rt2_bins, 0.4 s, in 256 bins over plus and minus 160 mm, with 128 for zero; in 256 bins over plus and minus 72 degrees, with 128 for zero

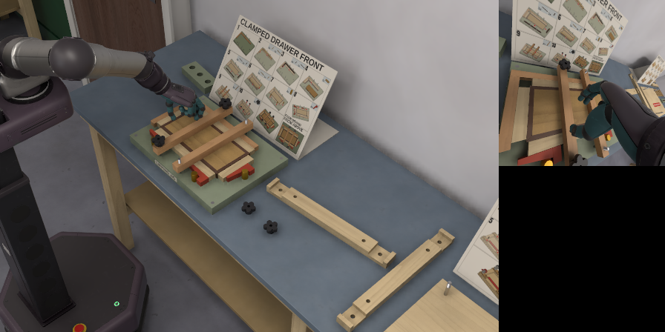R 417 -234 132, 0 0 -100, 82 -57 0, 53, tips 15 13 124, 24 80 125, 6 81 125, -10 40 66, -21 39 60. Base. Camera -448 -1492 1440, 47 53 -71, 74 -67 0

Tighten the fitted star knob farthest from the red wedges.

0 156 129 129 129 128 172 115 128 128 128 128 128 128 128 128 128 128 128 128 128 128 128 128 128 128
